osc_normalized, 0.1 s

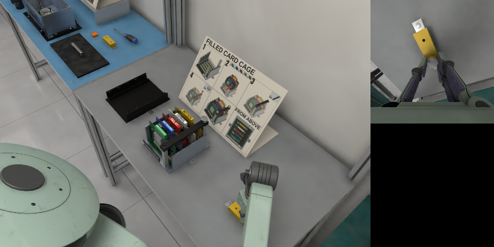R 536 -296 48, 0 0 -100, 69 -72 0, 23. Base. Camera 75 -324 989, 57 32 -76, 48 -88 0

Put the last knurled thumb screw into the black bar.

[0.001, 0.000, 0.040, 0.000, 0.000, 0.000, 1.00, 0.000, 0.000, 0.000]
